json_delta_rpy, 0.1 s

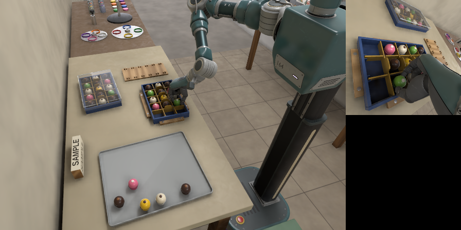R 392 -252 886, 2 -1 -100, 74 -67 2, 14, tips 15 27 124, 16 68 125, 7 44 65, -10 42 58, -22 41 52. Base. Camera 653 523 1559, -22 -70 -68, -96 29 0

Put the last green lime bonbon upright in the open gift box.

{"arm": {"grip": 0.12, "thumb": {"thumb_x": 0.0, "thumb_y": -3.0, "thumb_z": 0.5}, "index": {"index_x": -0.1, "index_y": 2.6, "index_z": 0.5}}}
